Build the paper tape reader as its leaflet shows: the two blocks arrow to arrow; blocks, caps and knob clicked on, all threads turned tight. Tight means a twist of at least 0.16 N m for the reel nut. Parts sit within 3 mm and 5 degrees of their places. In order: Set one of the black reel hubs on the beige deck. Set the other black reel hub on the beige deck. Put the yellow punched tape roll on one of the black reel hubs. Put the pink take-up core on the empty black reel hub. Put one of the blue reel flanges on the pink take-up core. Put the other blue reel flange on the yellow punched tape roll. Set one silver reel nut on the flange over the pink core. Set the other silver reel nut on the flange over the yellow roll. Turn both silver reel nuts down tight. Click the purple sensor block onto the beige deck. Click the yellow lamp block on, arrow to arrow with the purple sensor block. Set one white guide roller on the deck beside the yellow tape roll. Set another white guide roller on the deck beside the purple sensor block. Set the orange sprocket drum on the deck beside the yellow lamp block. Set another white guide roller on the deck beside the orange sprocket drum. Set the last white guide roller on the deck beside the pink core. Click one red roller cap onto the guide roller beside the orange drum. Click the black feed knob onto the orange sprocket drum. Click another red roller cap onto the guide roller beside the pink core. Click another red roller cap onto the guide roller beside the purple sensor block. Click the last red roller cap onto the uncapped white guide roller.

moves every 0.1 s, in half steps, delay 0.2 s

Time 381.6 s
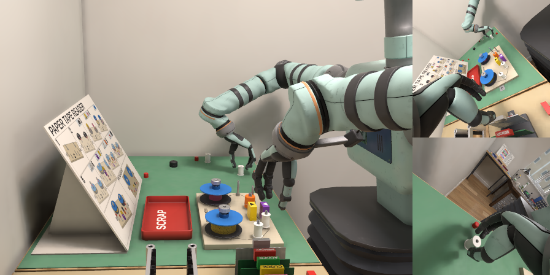C514 R532599562500600500599500484028t513519605i520560605m506560605e568526590 L533563411500600500543500410033t513483604i518438605m503438605e582503330

R503500499t500505500i500494500m500495500
Rt500504500i500494500m500494500
Rt500504500i500494500m500495500
R502494501t500504500i500494500m500494500
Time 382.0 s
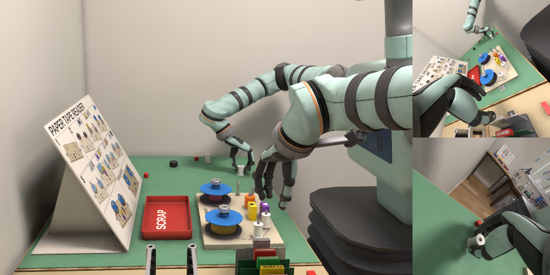C514 R532600562500600500599500484017t513525605i520554606m506554605e568528590 L533563411500600500543500410033t513483604i518438605m503438605e582503330

R502482501t500502499i500499499m500499499
R501470496t500506498i499498499m499498498
R503460482500504500500t501511496i499497498m499496497
R504452465500510500500t501512496i499495498m499495498
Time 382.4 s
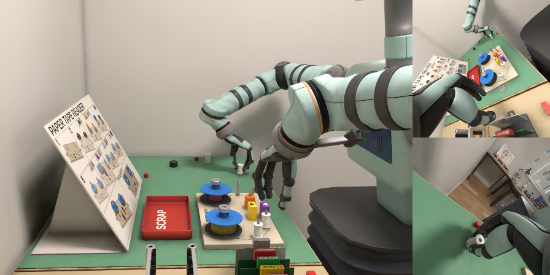C514 R532598562500600500599500484013t513525605i520550606m506551606e568527590 L533563411500600500543500410033t513483604i518438605m503438605e582503330

R505456440500516500500
R508464417500522500500t501509497
R507472407498526499500m500494498
R507478402498526499500
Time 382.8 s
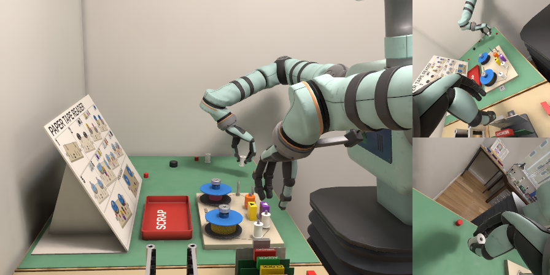C514 R532589551499600501597501475010t513528604i520550605m505551605e568522590 L533563411500600500543500410033t513483604i518438605m503438605e582503330

R507480402498524499500
R508484400498522499500
R508486400498524499500
R508488400498526499500
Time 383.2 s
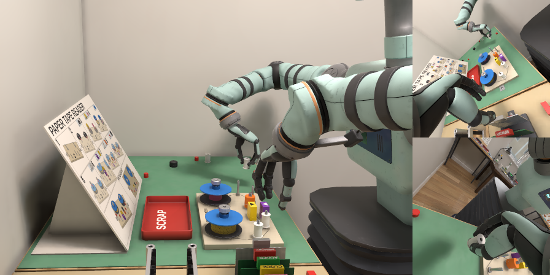C514 R533585530500600501590501457010t513527604i520550605m505551605e562526588 L533563411500600500543500410033t513483604i518438605m503438605e582503330

R507490402497526501500
R507492408497524501500
R506500427498516499500
R504506450498508499500
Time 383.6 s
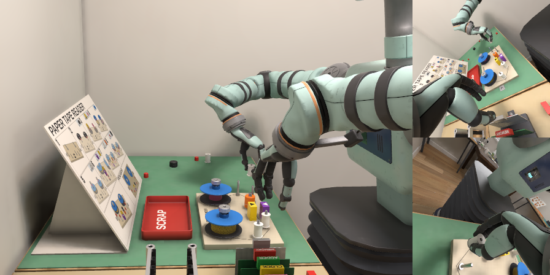C514 R534583508500600501581501441010t513527604i520550605m505551605e552534582 L533563411500600500543500410033t513483604i518438605m503438605e582503330

R504504474
hold
hold
Rt500510498
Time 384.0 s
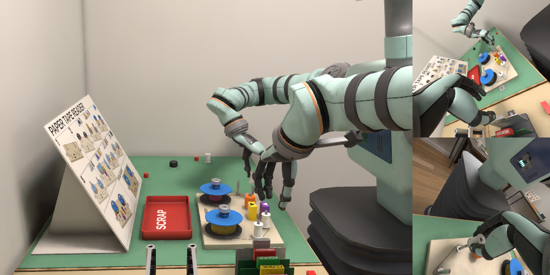C514 R535584499500600500578500437010t513527604i520550605m505551605e545539577 L533563410500600500543500410033t513483604i518438605m503438605e582503330

hold
hold
R499506502496500500500
R499512504494500500500
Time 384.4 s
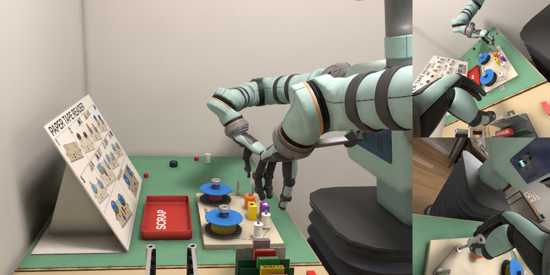C514 R535584499500600500578500437010t513527604i520550605m505551605e546539577 L533563410500600500543500410033t513483604i518438605m503438605e582503330

R500512504
R502510501
R503506499
hold
